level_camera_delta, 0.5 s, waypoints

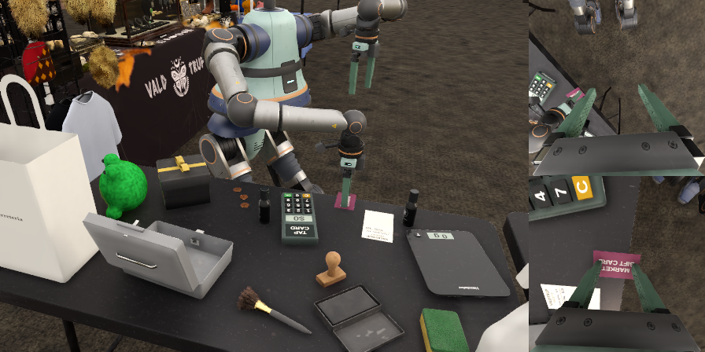R 236 633 983, 2 100 -1, 28 0 96, 56. L 299 386 1233, 0 100 0, 69 0 72, 80. Camera 645, 0 50 87, 100 0 0

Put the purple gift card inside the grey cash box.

R501500505500499501500 L500500500
